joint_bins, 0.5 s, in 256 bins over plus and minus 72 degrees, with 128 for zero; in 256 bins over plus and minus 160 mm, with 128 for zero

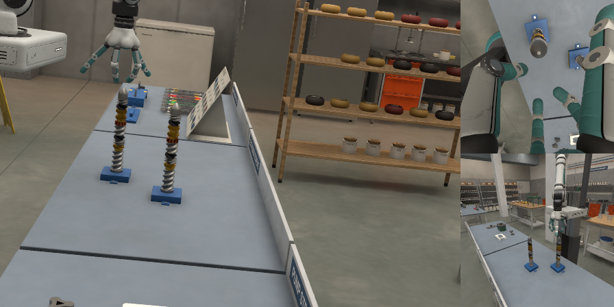R joints -48 12 133 0 35 105, 312 282 338, 0 0 -100, 54 -84 0, 52, tips 0 -35 146, 104 -34 137, 20 27 146, -19 28 147, -105 -34 136. Torso joints 893. Base. Camera 824 -1738 677, -7 97 -25, 99 10 13

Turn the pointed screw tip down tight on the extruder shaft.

144 112 141 127 132 83 88 128 128 128 130 127 127 128 128 128 127 128 127 126 127 126 128 128 128 128
